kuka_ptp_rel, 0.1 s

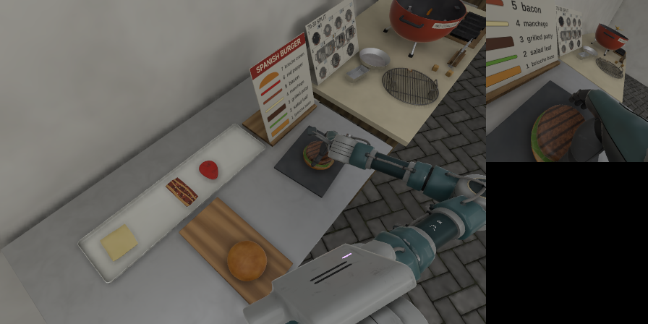R joints 86 107 -103 116 41 -61 101, 384 -549 49, 24 5 -97, 35 -94 4, 96, tips 16 -17 120, 21 112 120, 4 114 121, -13 113 117, -27 107 101. Torso joints 677. Base. Camera 127 94 878, 40 -40 -83, -66 -75 4

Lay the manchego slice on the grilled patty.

PTP_REL {A1 0.10, A2 0.17, A3 0.51, A4 0.18, A5 0.44, A6 -0.38, A7 -0.48}
